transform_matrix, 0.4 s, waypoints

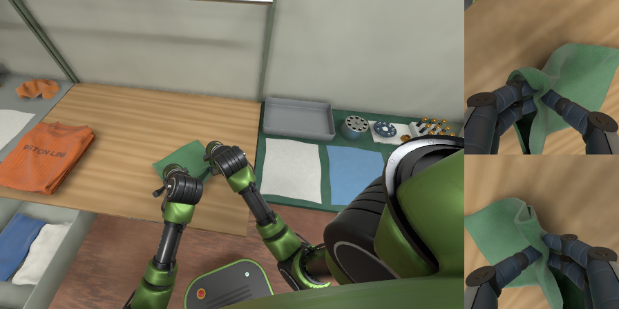R 514 -96 908, 25 11 -96, -96 -8 -26, 0, tips 0 -8 143, 12 10 144, -12 8 144. L 476 38 908, 27 0 -96, 91 33 26, 0, tips 0 8 143, 12 -9 145, -12 -9 144. Base. Head -20 56. Camera 99 -25 1602, 52 -19 -83, -34 -94 0
right matrix: 0.108 -0.962 0.251 0.514 -0.990 -0.081 0.113 -0.096 -0.088 -0.261 -0.961 0.908; gripper: 0.000; thumb: 0.000 -0.008 0.143; index: 0.012 0.010 0.144; middle: -0.012 0.008 0.144
left matrix: -0.316 0.910 0.269 0.476 0.945 0.327 0.004 0.038 -0.085 0.256 -0.963 0.908; gripper: 0.000; thumb: 0.000 0.008 0.143; index: 0.012 -0.009 0.145; middle: -0.012 -0.009 0.144
base: 0.000 0.000 0.000
head: -0.350 0.978

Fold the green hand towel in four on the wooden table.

right matrix: 0.105 -0.962 0.251 0.516 -0.991 -0.079 0.112 -0.095 -0.088 -0.261 -0.961 0.912; thumb: 0.000 0.004 0.137; index: 0.012 0.000 0.141; middle: -0.012 -0.001 0.140
left matrix: -0.316 0.910 0.270 0.478 0.945 0.327 0.004 0.038 -0.085 0.256 -0.963 0.911; thumb: 0.000 -0.004 0.137; index: 0.012 0.000 0.141; middle: -0.012 0.001 0.140
head: -0.348 0.977
